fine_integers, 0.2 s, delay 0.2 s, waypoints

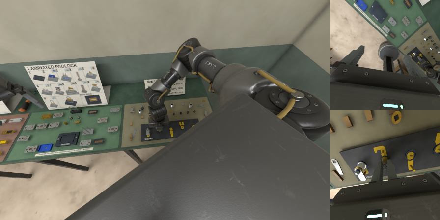R 378 -193 39, 0 0 -100, -49 -87 0, 14. L 550 228 406, 0 0 -100, 0 -100 0, 110. Head -36 58. Camera 106 -40 744, 43 -31 -85, -58 -81 0
37798,-19301,3898,30399,-7912,35,1370,54968,22812,40623,-31416,2,16,11000,-6237,10070

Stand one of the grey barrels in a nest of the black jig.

37820,-19306,3506,30404,-7915,31,31,54973,22809,40624,-31416,-6,16,11000,-6222,10068
